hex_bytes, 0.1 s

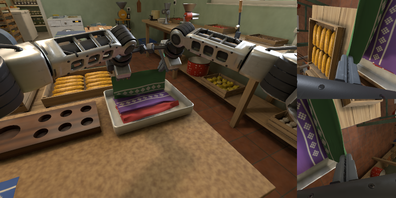R 55 253 599, -24 77 59, -30 -64 71, 2. L -121 254 527, -24 77 58, 30 63 -72, 2. Base. Head -12 35. Camera 1163, 0 57 82, 100 0 0

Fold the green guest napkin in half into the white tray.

7F97AC80B8197FC801F937F884D80C7D67FD804F8D800800800800800
